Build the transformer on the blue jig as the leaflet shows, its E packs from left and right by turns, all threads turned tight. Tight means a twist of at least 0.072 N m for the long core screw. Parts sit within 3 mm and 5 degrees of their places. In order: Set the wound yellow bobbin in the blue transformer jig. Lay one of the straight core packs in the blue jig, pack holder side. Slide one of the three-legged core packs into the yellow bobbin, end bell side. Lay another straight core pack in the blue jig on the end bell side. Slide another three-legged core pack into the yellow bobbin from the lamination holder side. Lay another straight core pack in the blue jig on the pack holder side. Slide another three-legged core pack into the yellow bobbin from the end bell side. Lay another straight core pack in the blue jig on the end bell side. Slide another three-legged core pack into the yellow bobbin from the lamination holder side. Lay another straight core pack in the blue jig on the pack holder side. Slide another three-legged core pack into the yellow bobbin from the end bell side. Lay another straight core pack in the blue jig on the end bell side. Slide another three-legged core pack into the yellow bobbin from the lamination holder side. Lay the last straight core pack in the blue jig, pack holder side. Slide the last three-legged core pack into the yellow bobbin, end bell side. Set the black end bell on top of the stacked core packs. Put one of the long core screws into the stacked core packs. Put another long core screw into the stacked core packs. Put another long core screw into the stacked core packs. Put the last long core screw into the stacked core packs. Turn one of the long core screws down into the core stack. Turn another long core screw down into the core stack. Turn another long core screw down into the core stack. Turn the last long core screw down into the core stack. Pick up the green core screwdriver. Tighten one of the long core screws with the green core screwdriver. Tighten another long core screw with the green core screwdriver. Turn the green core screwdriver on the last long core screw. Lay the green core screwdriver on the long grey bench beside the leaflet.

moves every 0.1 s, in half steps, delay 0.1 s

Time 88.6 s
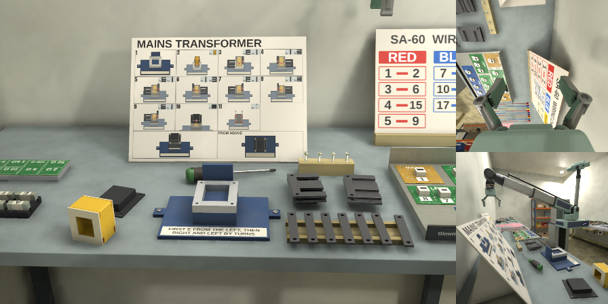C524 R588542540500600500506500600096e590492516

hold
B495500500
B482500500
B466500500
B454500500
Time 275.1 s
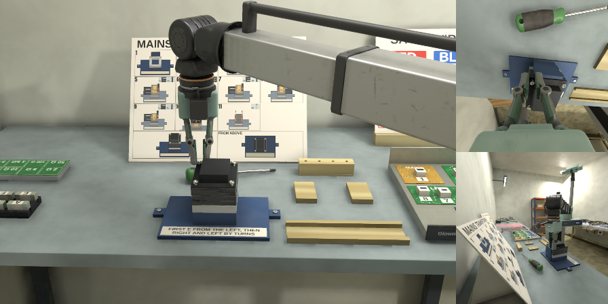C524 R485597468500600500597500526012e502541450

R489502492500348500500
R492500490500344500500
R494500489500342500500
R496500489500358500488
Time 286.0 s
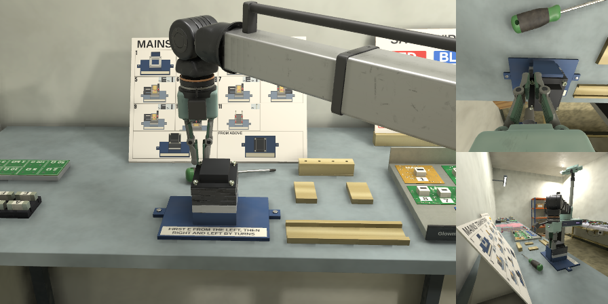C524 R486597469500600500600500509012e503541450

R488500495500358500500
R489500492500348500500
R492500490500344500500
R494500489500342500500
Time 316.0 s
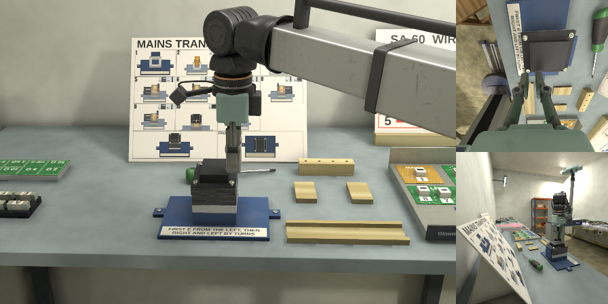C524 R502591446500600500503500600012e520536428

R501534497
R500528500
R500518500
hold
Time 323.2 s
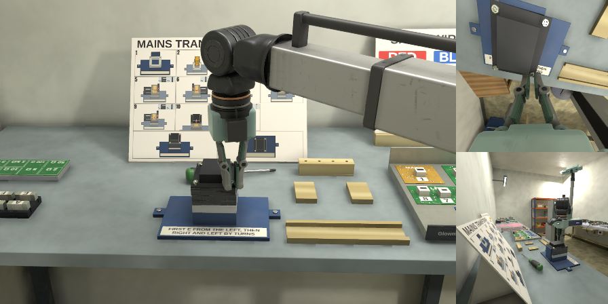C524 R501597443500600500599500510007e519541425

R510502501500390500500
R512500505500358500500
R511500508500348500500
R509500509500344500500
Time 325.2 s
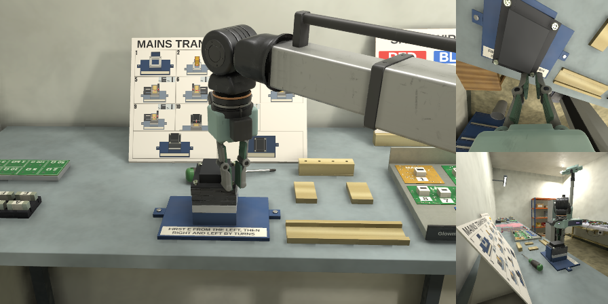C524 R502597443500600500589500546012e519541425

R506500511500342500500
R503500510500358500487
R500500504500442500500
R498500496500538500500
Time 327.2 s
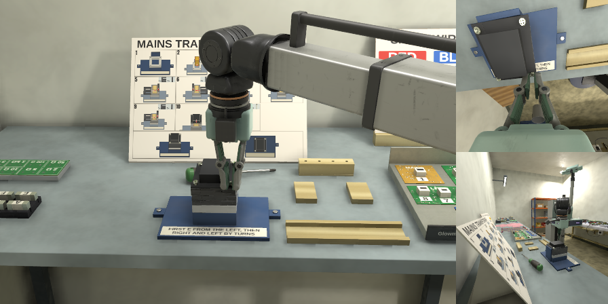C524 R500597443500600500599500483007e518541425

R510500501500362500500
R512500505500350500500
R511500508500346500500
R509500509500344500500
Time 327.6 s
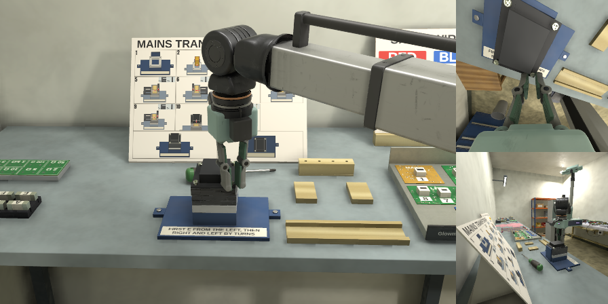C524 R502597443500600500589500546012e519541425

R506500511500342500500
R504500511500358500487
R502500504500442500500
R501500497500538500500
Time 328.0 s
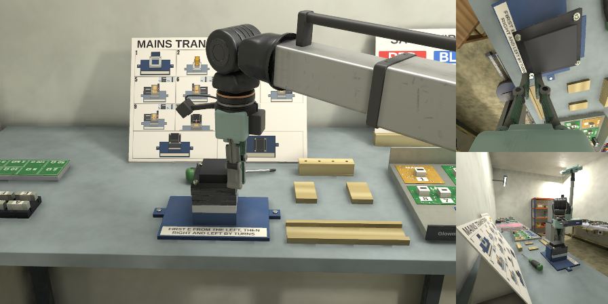C524 R503597445500600500522500597008e521541427

R498500492500610500500
R494500489500642500500
R492500490500652500500
R491500491500656500500
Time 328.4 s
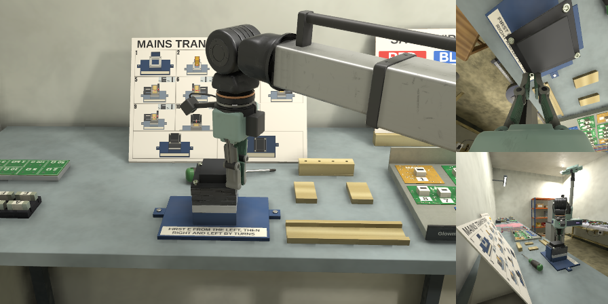C524 R502597444500600500565500576007e520541426

R488500495500658500500
R489500497500642500510
R495500498500558500505
R503500501500462500500
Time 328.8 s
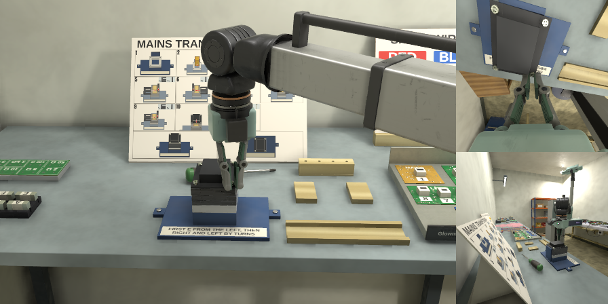C524 R501597443500600500600500510007e519541425

R508500502500390500500
R512500505500358500500
R511500508500346500500
R509500509500344500500
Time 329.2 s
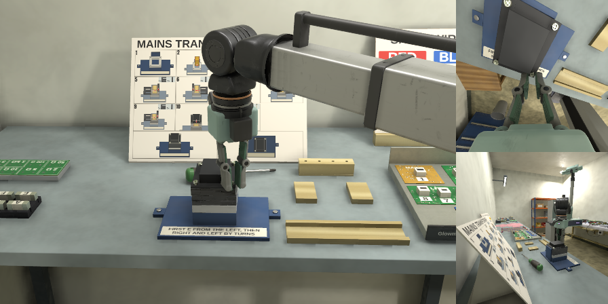C524 R502597443500600500589500546012e519541425

R506500511500342500500
R504500511500360500487
R502500504500442500500
R500500496500538500500
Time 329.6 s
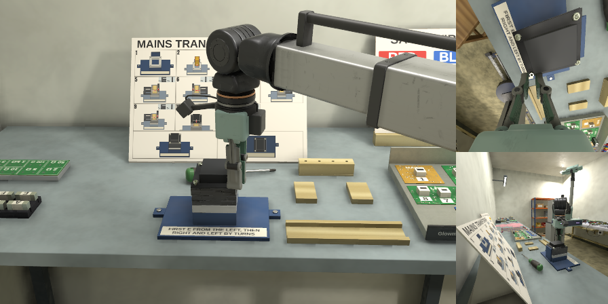C524 R503597445500600500515500599010e521541427

R498500492500610500500
R494500489500642500500
R492500490500652500500
R489500492500656500500
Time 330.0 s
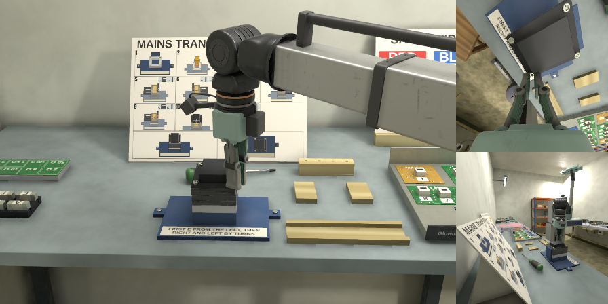C524 R502597444500600500565500576007e520541425

R488500495500658500500
R489500497500642500510
R496500500500558500505
R503500501500462500500
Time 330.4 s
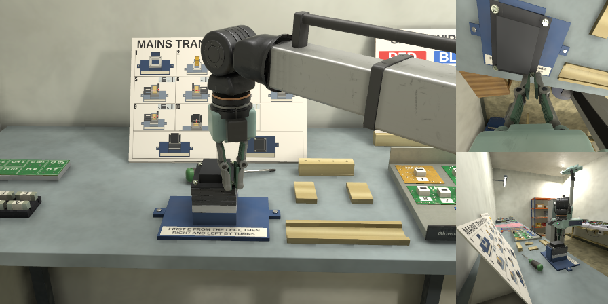C524 R501597443500600500600500510007e519541425

R508500502500390500500
R512500505500358500500
R511500508500346500500
R509500509500344500500
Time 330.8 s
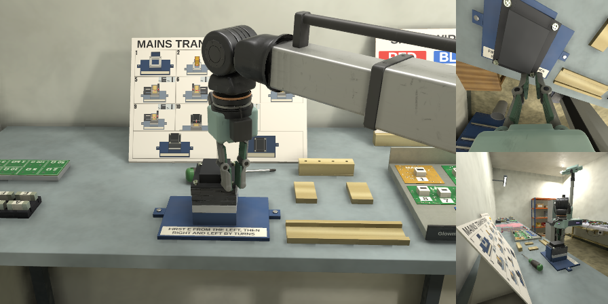C524 R502597443500600500584500555012e520541425

R506500511500342500500
R503500510500360500487
R502500504500442500500
R500500496500538500500
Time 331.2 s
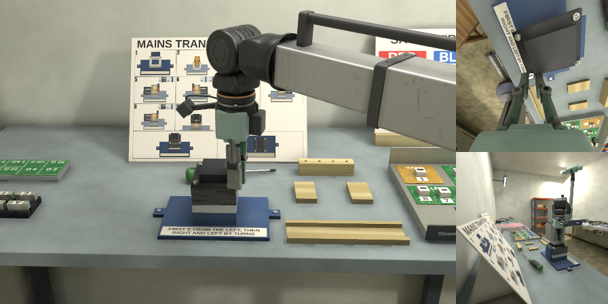C524 R503597445500600500522500597012e521541427

R498500492500610500500
R494500489500642500500
R492500490500652500500
R489498492500656500500
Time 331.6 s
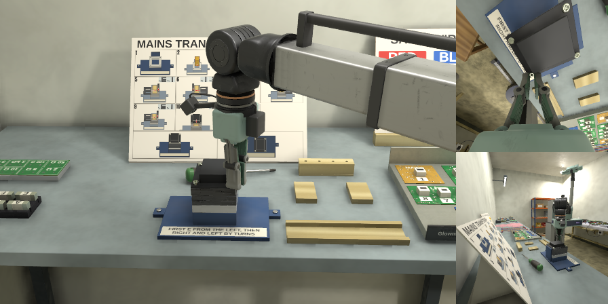C524 R503597444500600500556500583007e520541426

R488498495498656501500
R487498498498650501500
R490498499498608501500
R496498500500560500500
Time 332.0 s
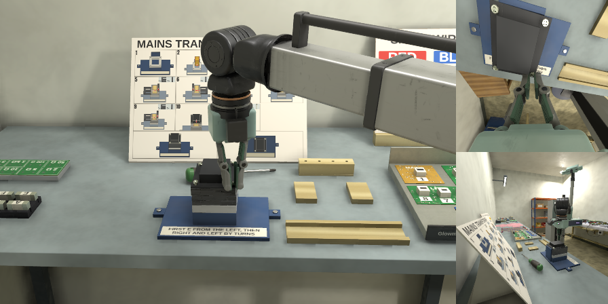C524 R501597443500600500600500500007e518541425

hold
hold
hold
hold
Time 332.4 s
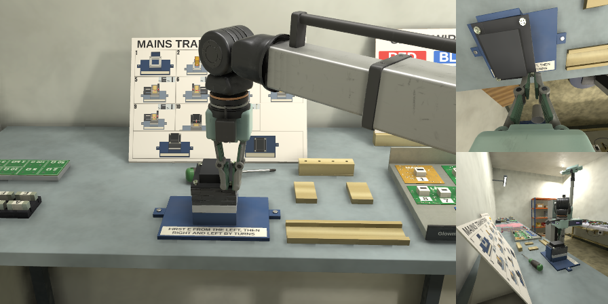C524 R500597443500600500599500483007e518541425

R504498500500450500510
R509498500500400500504
R512500500500362500500
R512502505500350500500
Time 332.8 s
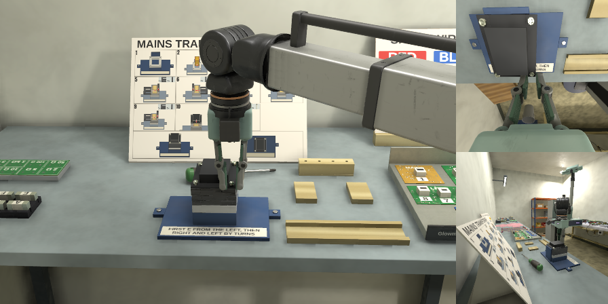C524 R501597443500600500600500505018e518541425

R511500508500346500500
R508500510500344500500
R506500511500342500500
R503500510500358500488
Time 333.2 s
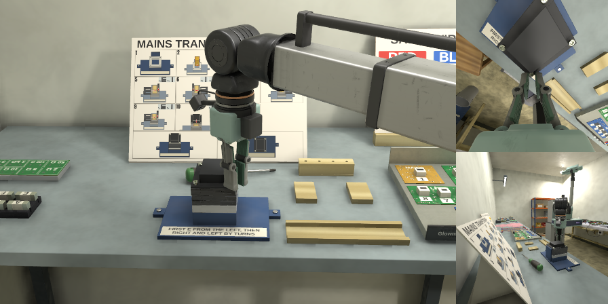C524 R503597444500600500561500579012e520541426

R502500504500442500500
R499500498500538500500
R498500492500610500500
R494500489500642500500
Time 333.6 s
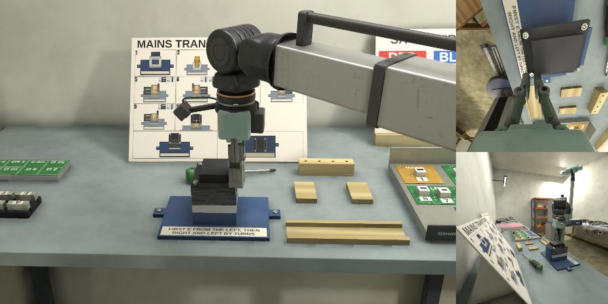C524 R503597445500600500521500598007e521541427

R492500490500654500500
R489500492500656500500
R488500495500656500500
R489500497500640500510
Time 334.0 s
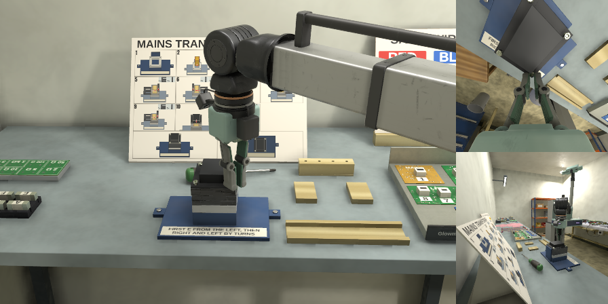C524 R502597443500600500591500541007e519541425

R496500500500558500505
R503500501500464500500
R508500502500390500500
R512500505500358500500
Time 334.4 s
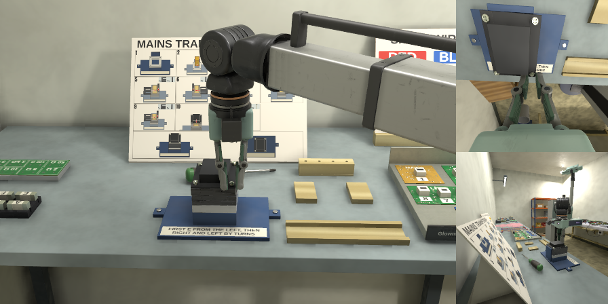C524 R501597443500600500600500509012e518541425

R511500508500346500500
R509500509500344500500
R506500511500344500500
R503500510500360500487
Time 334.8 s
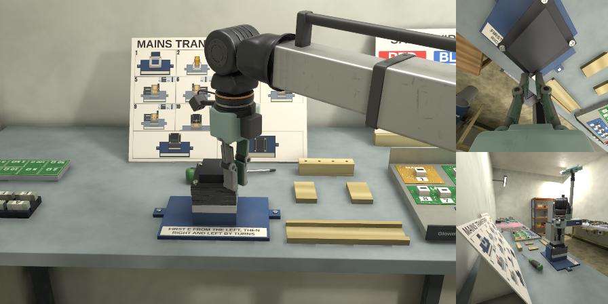C524 R503597444500600500552500586012e520541426

R502500504500442500500
R500500496500536500500
R497500490500610500500
R494500489500642500500
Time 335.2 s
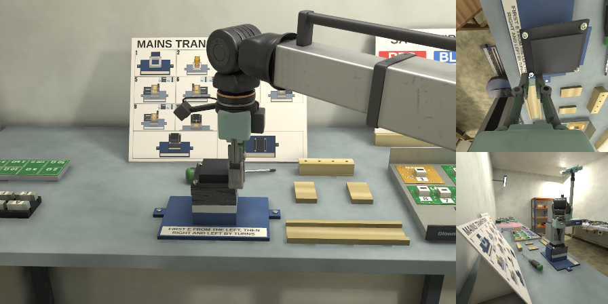C524 R503597444500600500529500596012e521541426

R491500491500652500500
R489500492500656500500
R488500495500656500500
R489500497500640500505
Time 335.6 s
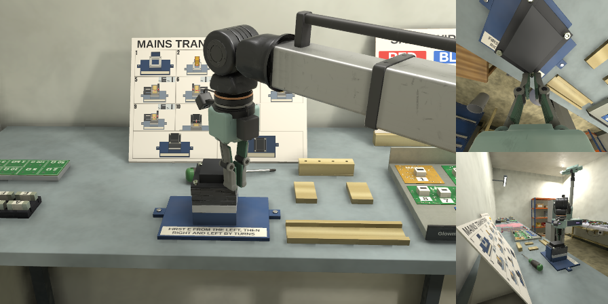C524 R502597443500600500591500541007e519541425

R496500500500558500500
R503500501498464501500
R508500502498390501500
R512500505500358500500
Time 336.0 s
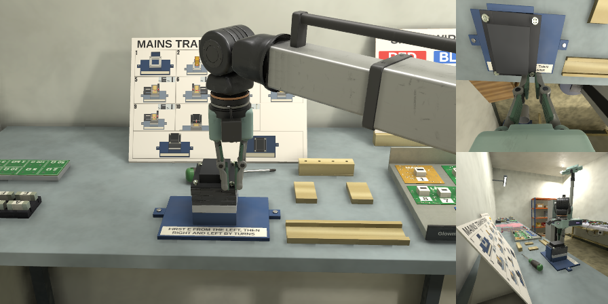C524 R501597443500600500599500517012e519541425

R511500508500346500500
R509500509500344500500
R506500511500344500500
R503500510500360500487
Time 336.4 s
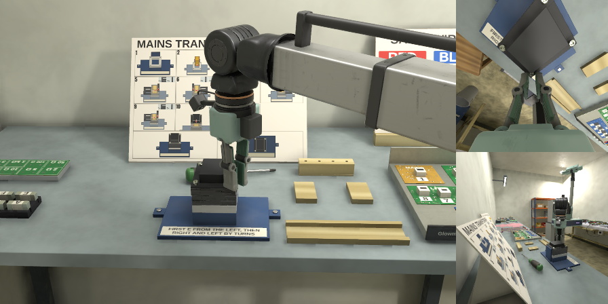C524 R503597444500600500561500579012e520541426

R502500504500442500500
R500500496500536500500
R498500492500610500500
R494500489500642500500
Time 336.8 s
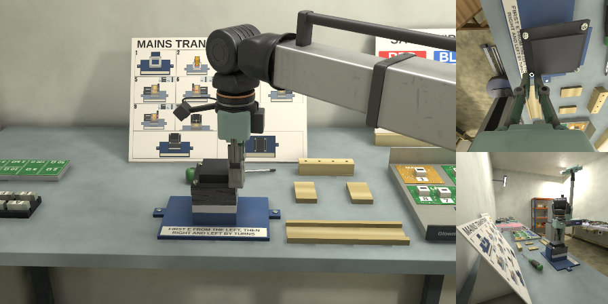C524 R503597444500600500529500596007e520541426

R492500490500654500500
R489500492500656500500
R488500495500656500500
R489500497500648500500
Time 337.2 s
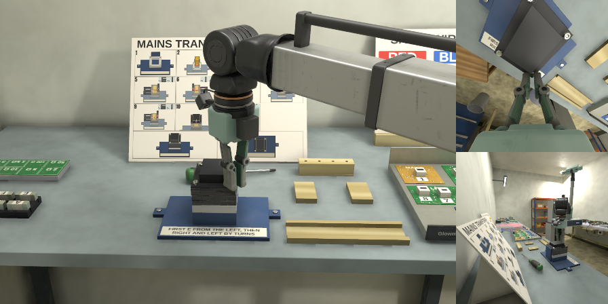C524 R502597443500600500586500550007e519541425

R490500499501608502500
hold
R497500499501524502500
hold
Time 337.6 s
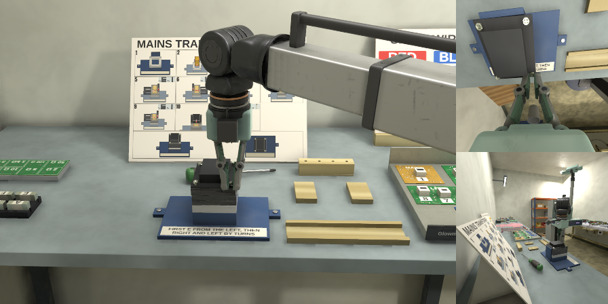C524 R500597443500600500599500486007e518541425

hold
hold
hold
R504500500498450501510
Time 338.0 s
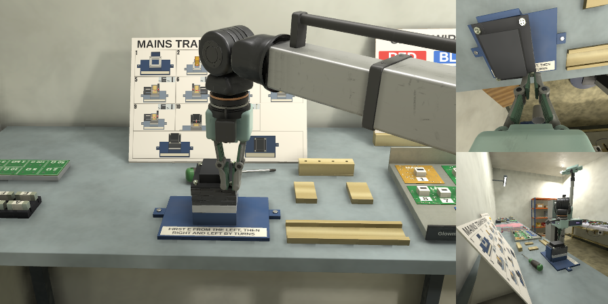C524 R500597443500600501599500483007e518541425

R509500500498400501505
R511500503500362500500
R512500505500350500500
R511500508500344500500
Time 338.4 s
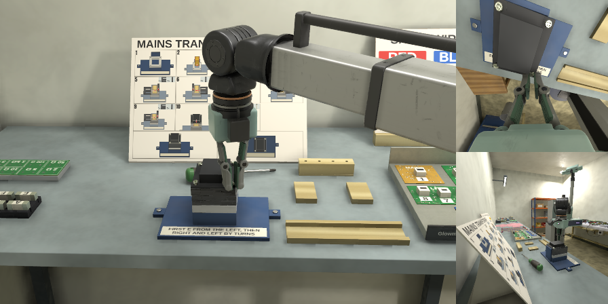C524 R501597443500600500593500535007e519541425

R509500509499344498500
R506500511502342499500
R503500510502360499487
R502500504500442500500
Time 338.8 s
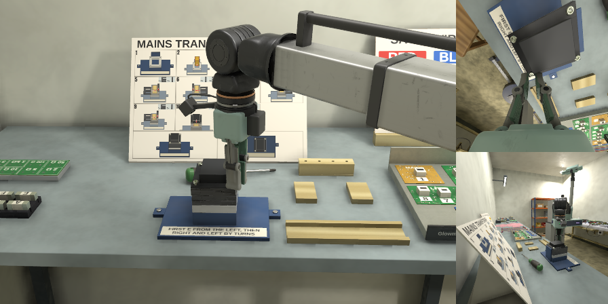C524 R503597445500600500522500597008e521541427

R499500498500538500500
R498500492500610500500
R494500489500642500500
R492500490500652500500
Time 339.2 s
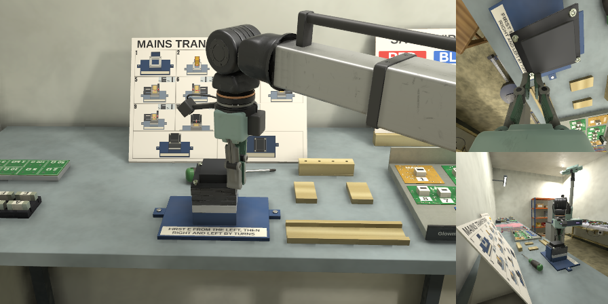C524 R503597444500600500557500582007e520541426

R489500492500656500500
R488500495500656500500
R489500497500640500510
R496500500500558500505
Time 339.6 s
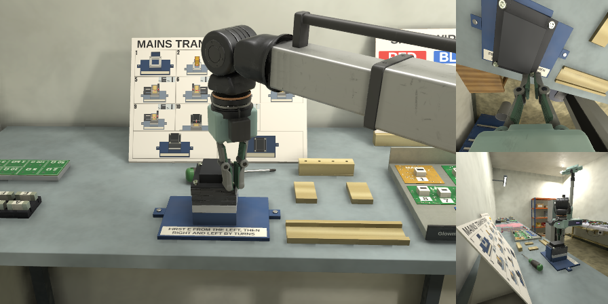C524 R501597443500600500599500510007e519541425

R503500501500464500500
R510500501500390500500
R512500505498358501500
R511500508498346501500
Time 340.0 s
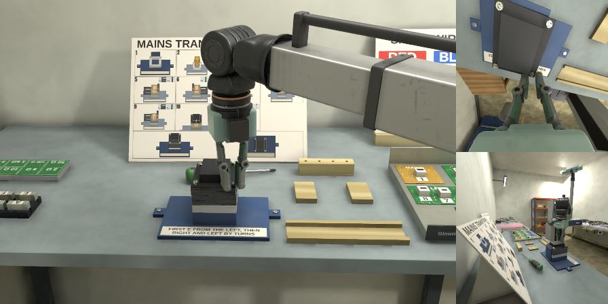C524 R502597443500600500589500546012e519541425

R509500509500344500500
R506500511500344500500
R503500510500360500487
R500500504500442500500
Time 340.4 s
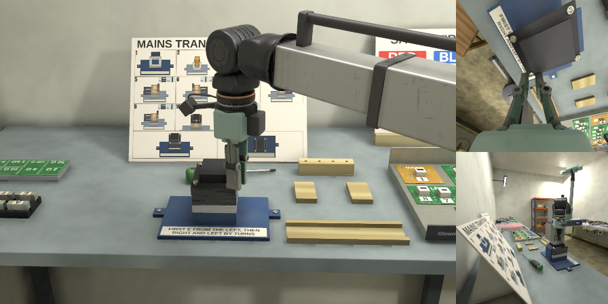C524 R503597445500600500523500597011e521541427

R500500496500536500500
R498500492500610500500
R494500489500642500500
R492500490500654500500
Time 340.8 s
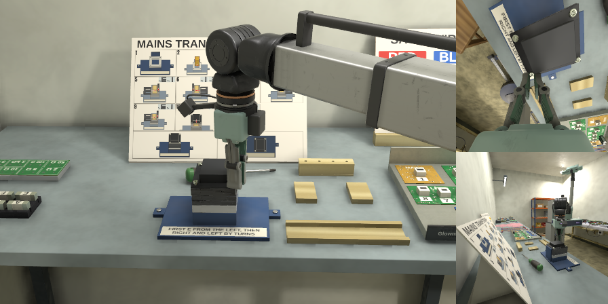C524 R503597444500600500556500583007e520541426

R489500492500656500500
R488500495500656500500
R489500497500640500510
R495500498500558500505
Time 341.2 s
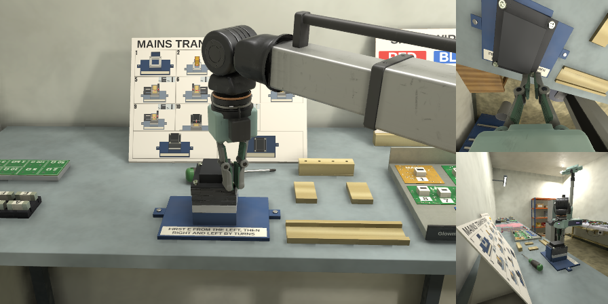C524 R501597443500600500598500520007e519541425

R503500501500464500500
R508500502500390500500
R512500505500358500500
R511500508500346500500
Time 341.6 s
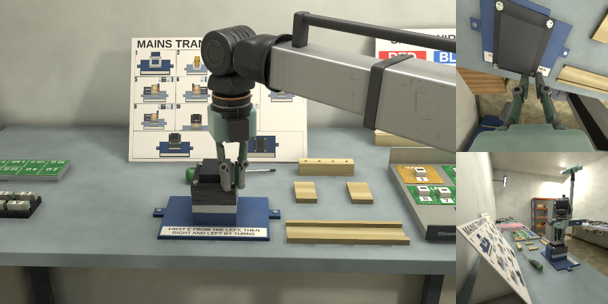C524 R502597443500600500589500546012e519541425

R509500509500344500500
R507500512500342500500
R504500511500360500487
R502500504500442500500
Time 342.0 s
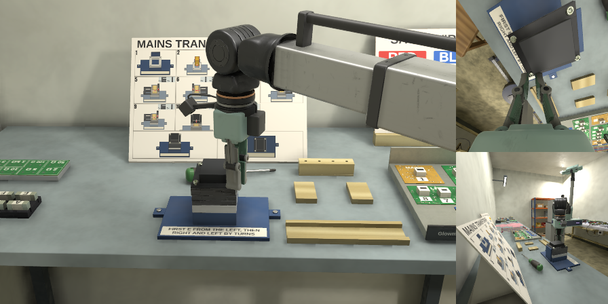C524 R503597444500600500532500595012e520541426

R500500496500538500500
R498500492500610500500
R494500489500642500500
R492500490500652500500
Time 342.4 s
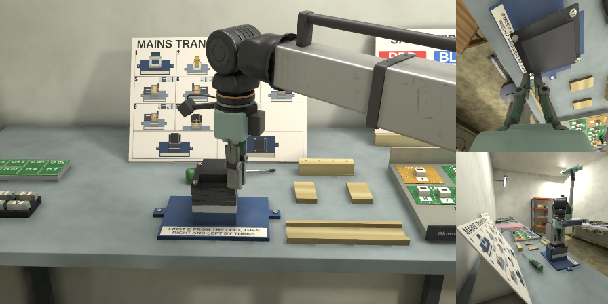C524 R503597444500600500547500588007e521541426

R489500492500656500500
R488500495500658500500
R489500497500650500500
R490500499500608500500
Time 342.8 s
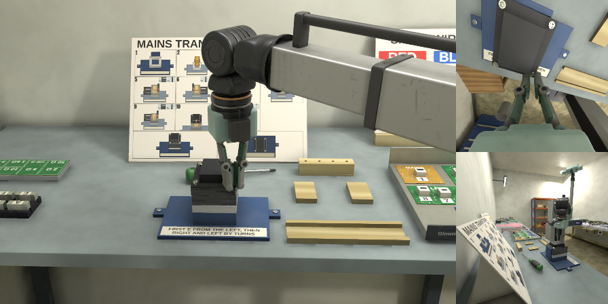C524 R501597443500600500600500509007e519541425

hold
hold
hold
hold
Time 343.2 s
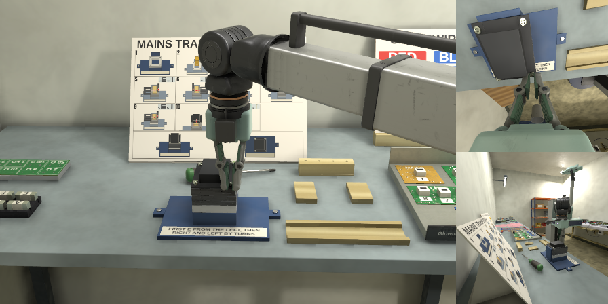C524 R500597443500600500599500484007e518541425

hold
R504500500500452500510
R509500500500402500505
R511500503498362501500
R512500505500348500500
